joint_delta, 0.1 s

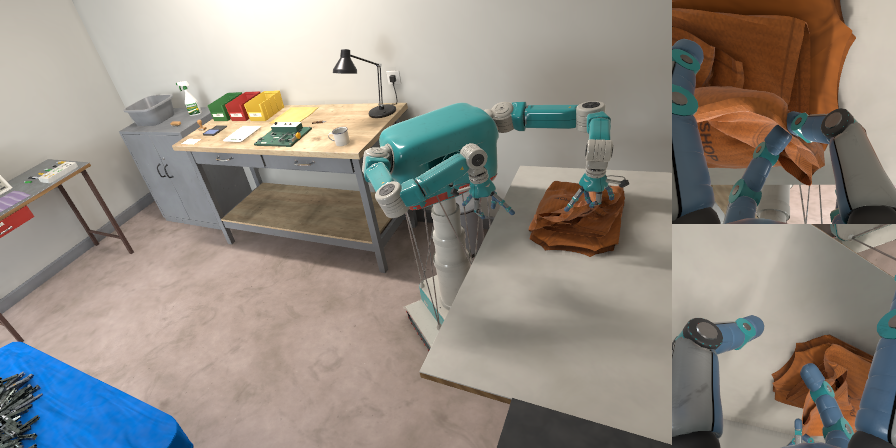R joints 88 32 -56 99 89 -99 -31, 429 -31 1030, 8 12 -99, -43 90 7, 44, tips 0 -29 124, 95 0 110, 0 29 123, -96 0 109. L joints 78 60 -64 85 -84 98 33, 506 309 962, -11 0 -99, 98 -15 -11, 0, tips 0 8 121, 75 0 122, 0 -2 117, -83 0 119. Torso joints 414. Base. Camera 1677 -711 2000, -83 11 -54, 28 93 -23

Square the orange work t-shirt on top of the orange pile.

R500500500500500500500501t500500500i502500498m500500500r500500500 L500468489437487497466500t500477481i501500500m500527474r498500498 B500500500
